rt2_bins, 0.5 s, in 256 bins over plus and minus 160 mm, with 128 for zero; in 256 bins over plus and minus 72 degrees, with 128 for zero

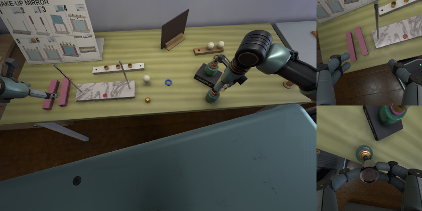R 344 -368 132, 9 -14 -99, 30 -94 16, 26, tips 0 -23 129, 12 20 131, -12 20 131. L 463 339 203, 43 -3 -90, -46 -87 -19, 82, tips 0 50 145, 12 -49 146, -12 -49 146. Base. Camera 110 -16 631, 40 -11 -91, -26 -97 0

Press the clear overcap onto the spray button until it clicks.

0 134 135 111 127 129 128 233 128 128 128 128 128 128 128 128 128 128 128 128 128 128 128 89 128 128 128 128 128 128 128 128 128 128 128 128
